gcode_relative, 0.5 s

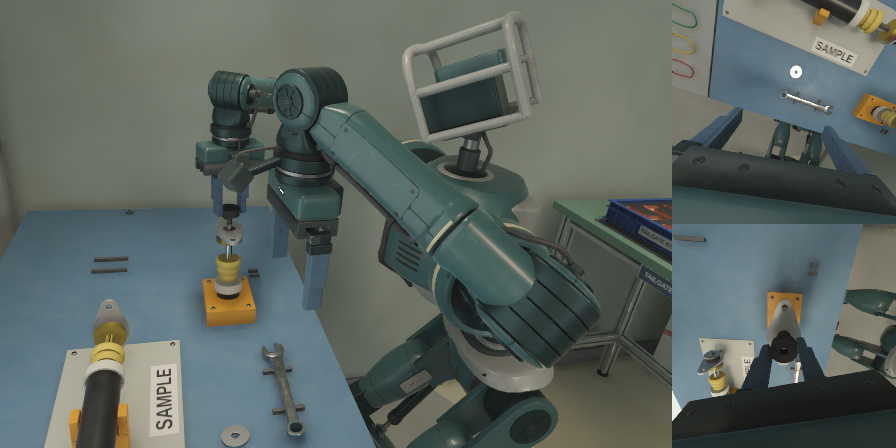R 447 -39 217, 0 1 -100, -91 -42 0, 35. L 359 307 285, 1 -1 -100, 26 -96 1, 110. Base. Camera 421 854 603, -17 -89 -41, -98 14 10

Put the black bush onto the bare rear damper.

T1 G91 G1 X0.1 Y-0.2 Z-11.9 A0.0 B0.0 C0.0 S0.0
